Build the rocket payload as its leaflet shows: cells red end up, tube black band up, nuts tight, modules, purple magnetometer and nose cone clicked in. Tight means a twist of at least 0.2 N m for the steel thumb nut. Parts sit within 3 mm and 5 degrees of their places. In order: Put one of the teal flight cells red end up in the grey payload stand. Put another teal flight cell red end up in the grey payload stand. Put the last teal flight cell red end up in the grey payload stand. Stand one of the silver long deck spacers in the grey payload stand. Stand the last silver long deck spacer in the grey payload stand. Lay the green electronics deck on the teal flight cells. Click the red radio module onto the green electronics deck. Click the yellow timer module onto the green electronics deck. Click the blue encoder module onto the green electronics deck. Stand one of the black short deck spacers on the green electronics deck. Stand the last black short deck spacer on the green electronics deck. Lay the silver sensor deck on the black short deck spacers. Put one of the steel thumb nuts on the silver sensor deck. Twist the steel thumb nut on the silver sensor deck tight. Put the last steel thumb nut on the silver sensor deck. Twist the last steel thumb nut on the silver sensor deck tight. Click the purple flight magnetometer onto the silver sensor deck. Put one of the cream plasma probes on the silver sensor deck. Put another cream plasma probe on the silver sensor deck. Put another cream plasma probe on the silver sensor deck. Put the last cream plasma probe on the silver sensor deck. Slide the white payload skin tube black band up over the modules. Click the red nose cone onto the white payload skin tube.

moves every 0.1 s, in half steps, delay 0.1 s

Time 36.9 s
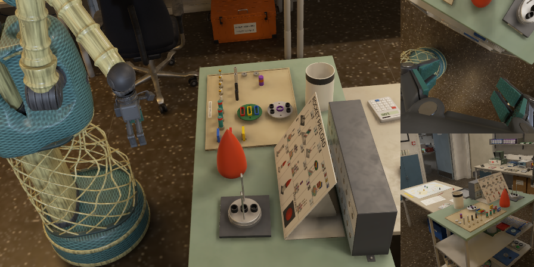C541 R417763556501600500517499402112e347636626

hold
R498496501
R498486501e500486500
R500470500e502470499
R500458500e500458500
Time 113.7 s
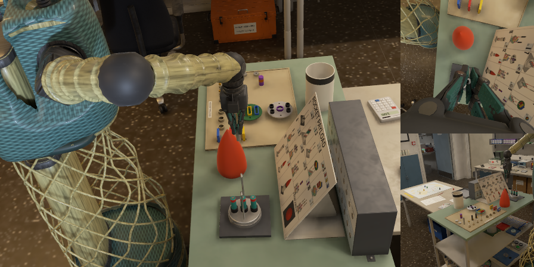C541 R499760545500600501600500491007e442644456

R501520398497494500500e433550428
R501532415e451546447
R503542439497496500500e473540466
R502538468
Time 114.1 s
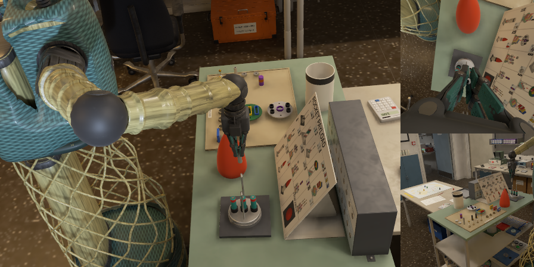C541 R499767527500600501600500494007e431655444

R501528489
R499516498
R498510501500500500500
hold
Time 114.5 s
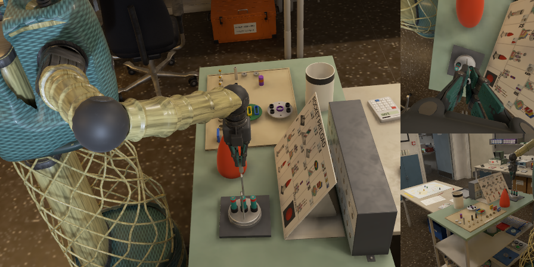C541 R499771525500600500600500495007e432656444

hold
hold
hold
hold
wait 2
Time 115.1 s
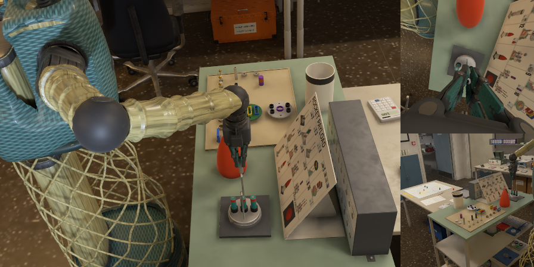C541 R499771525500600500600500495007e432656444

hold
R498502501
R498506501
R498508501
R498510501
R498512501
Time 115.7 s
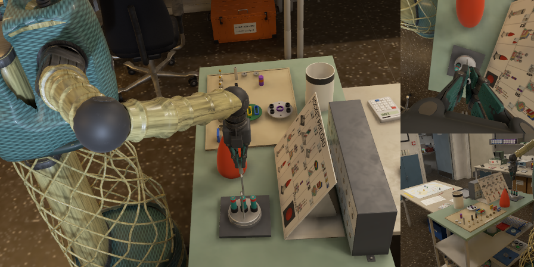C541 R499773525500600500600500495007e433656444

R498512501
R501510502
R501506502
hold
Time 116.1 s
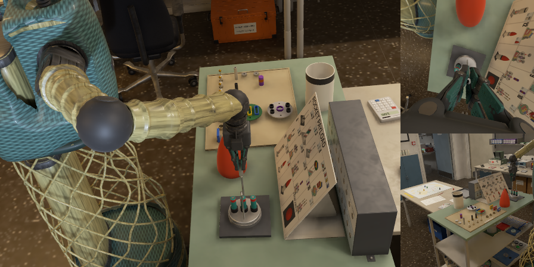C541 R499775525500600500600500495007e434657445

R498500501
hold
hold
R500514500
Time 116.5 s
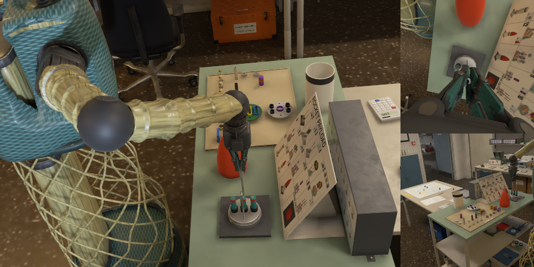C541 R499776525500600500600500495007e434657445

R500532500e515510506
R501554502e526516510
R501572502e537522514
R500580500e538524516
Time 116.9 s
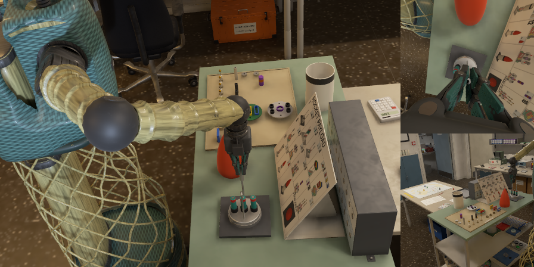C541 R499784525499600500600501495007e440660447

R498580501e538528516
R500576500e538530516
R500568500e538526519
R501552502e527520515
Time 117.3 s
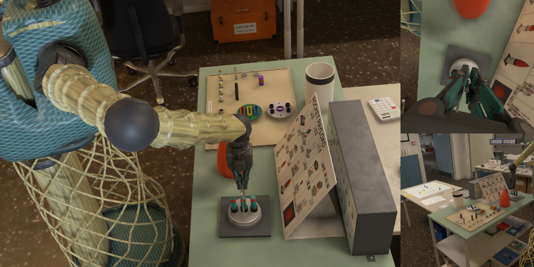C541 R499802525500600500600500495007e449665451

R500532500
R500516500
R500508500
hold
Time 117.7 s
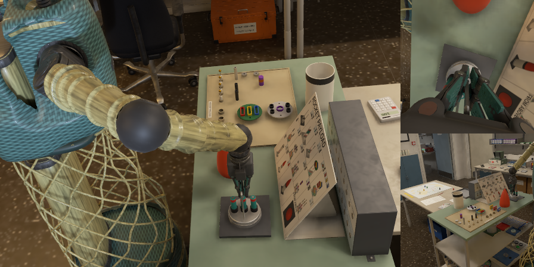C541 R499808525500600500600500495007e451667453

R500504500
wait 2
R500502500500500500517
hold
R501500502
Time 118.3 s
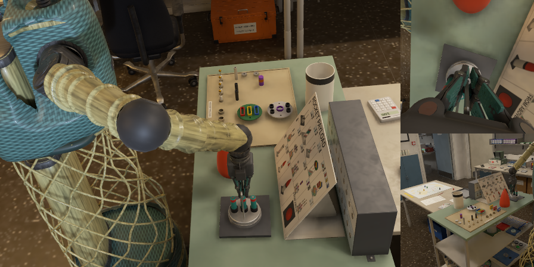C541 R499808525500600500600500495015e451667453

hold
hold
hold
hold
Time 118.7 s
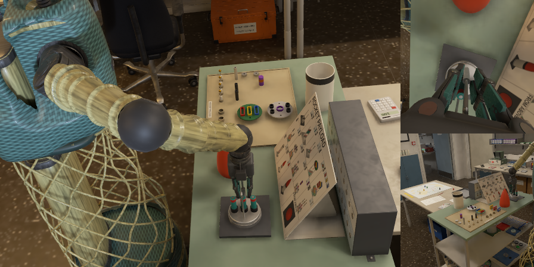C541 R500808525500600500600500495024e452667453

hold
R498484501
R498464501
R498436501e464478480
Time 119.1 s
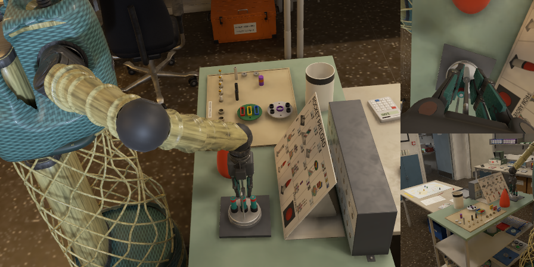C541 R499805525500600500600500495024e449666452

R498412501e450472473
R500400503e448468473
R501402504e454466480
R501420517e476470496
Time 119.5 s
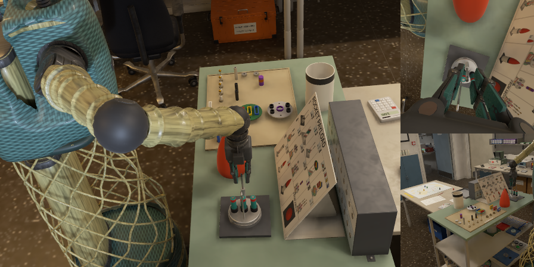C541 R499785525501600500600499495024e439659446

R499440537e503472513
R501458568e538460541
R502472596e563454567
R501484611e576458580
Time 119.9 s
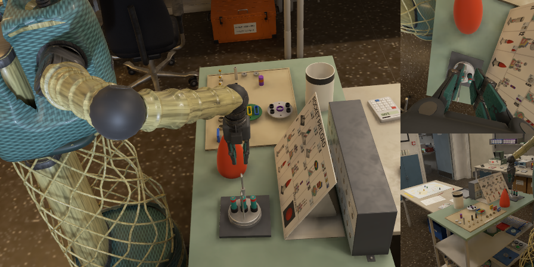C541 R499775539500600500600500495024e445651454

R499490615e580464588
R500496612e578470592
R498502611e572478591
R500504612e569484596
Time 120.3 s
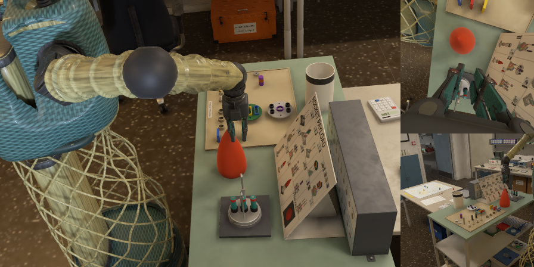C541 R499774563500600499600500495024e462644474

R501504614e565488599
R499506615e562492601
R500510612e558498602
R500510612e554502603
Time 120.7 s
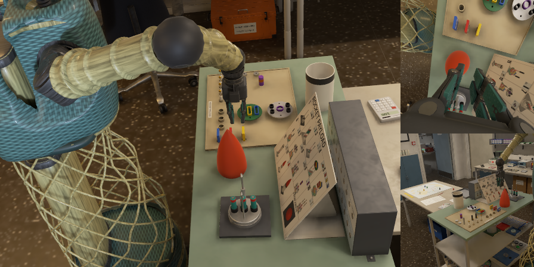C541 R499775587500600499600500495024e476642497

R501512614e548506602
R501512614502500499500e544510603
R501514611e538514603
R501514611e534514604
